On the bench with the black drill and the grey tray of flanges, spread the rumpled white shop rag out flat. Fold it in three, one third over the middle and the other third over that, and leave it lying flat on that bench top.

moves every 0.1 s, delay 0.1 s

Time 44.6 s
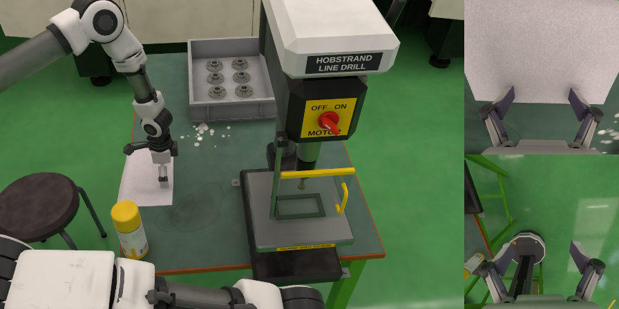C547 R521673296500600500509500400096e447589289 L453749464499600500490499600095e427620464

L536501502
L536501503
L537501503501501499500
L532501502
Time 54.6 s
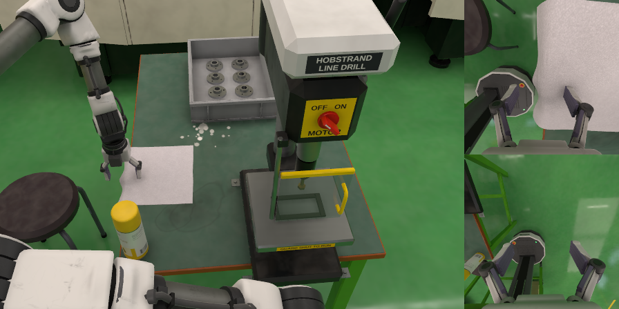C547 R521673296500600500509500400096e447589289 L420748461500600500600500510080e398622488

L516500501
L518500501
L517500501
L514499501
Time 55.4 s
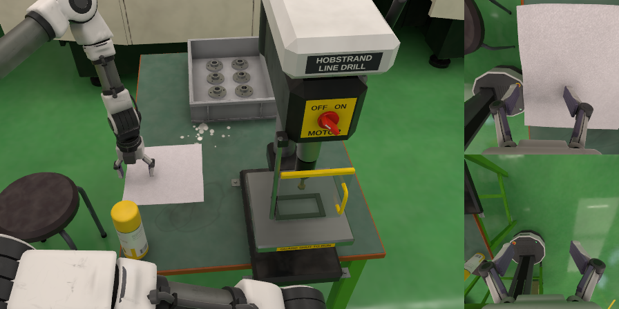C547 R521673296500600500509500400096e447589289 L429746463500600500600499509080e407619481

L484489506502500482500
L490494506502500483500
R500500499 L495498504502500486500
L498499501501500492500e437551508
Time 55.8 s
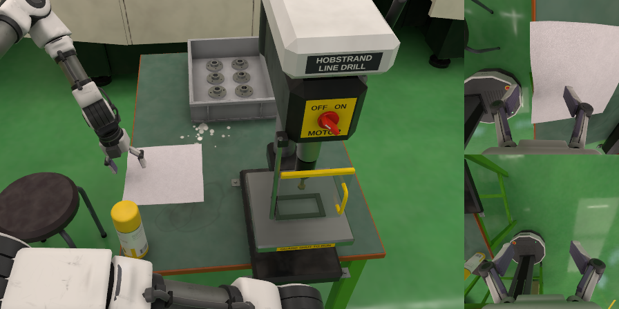C547 R520672296500600500509500400096e447589289 L424742465522597502597478509080e373630497

hold
R499500498
L499498499
L498498499500499499500
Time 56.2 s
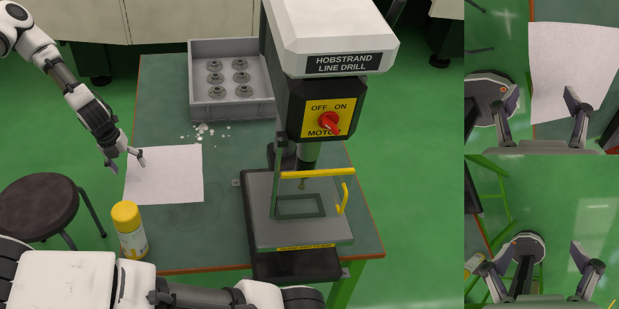C547 R521673296500600500509500400096e448589288 L424742465526596503596473509080e357643499

hold
hold
hold
hold
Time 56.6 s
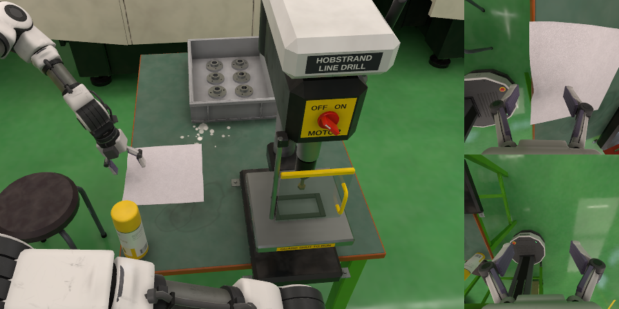C547 R521673296500600500510500400096e447589289 L424742465527596503596473510080e356644499

L493502503501500503476e470539495
L488507502500501507500e457564490
L488511500499501508500
L492510499499501506500
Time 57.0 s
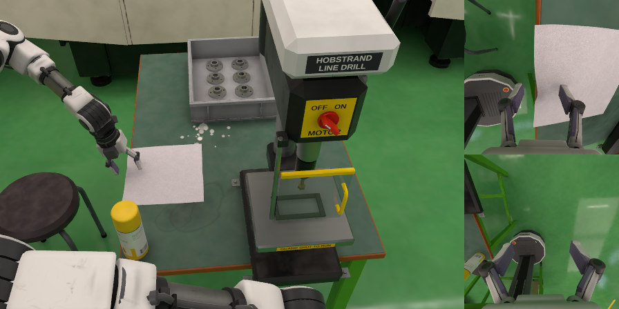C547 R520672296500600500509500400096e447589289 L421745466520598502598480509055e345661496

R500500499 L497508499
L499505499
L499503497501499498500
L499501494501500496500
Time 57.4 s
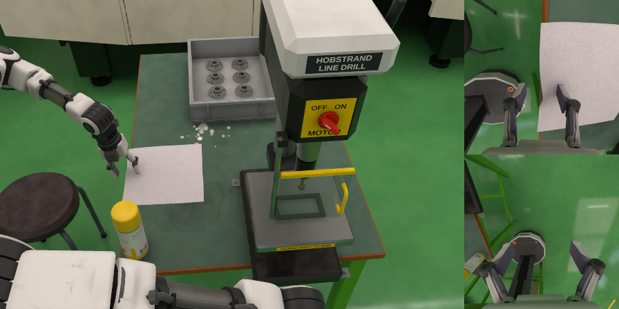C547 R521673296500600500509500400096e447589289 L421748466518598502598482509056e342670493

R498499499 L498501491501500494500
L498502490500500492500
L498501492500500494500
L498500496500500497500
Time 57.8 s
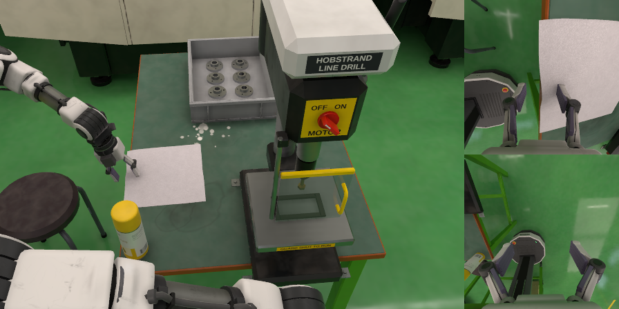C547 R521673296500600500509500400096e447589289 L421748462527596503596473509056e340669493

hold
hold
L499499500500500500460
L499499500500500500460
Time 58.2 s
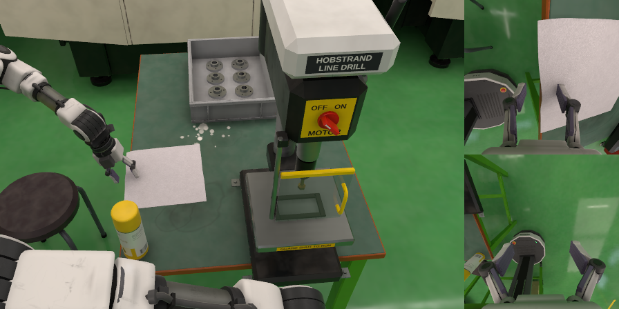C547 R521673296500600500509500400096e447589289 L421749462528596503596472509056e340669493

L498499500500500500460
L496502500500500501460
L495505502501500503490
L495504503500500503492
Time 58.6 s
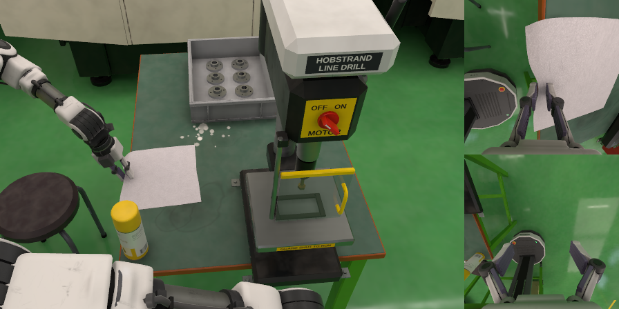C547 R521673295500600500509500400096e448589289 L422747461530595502595470509016e341666494

L495503503500500502492
L495502503500500502492
hold
L496503503
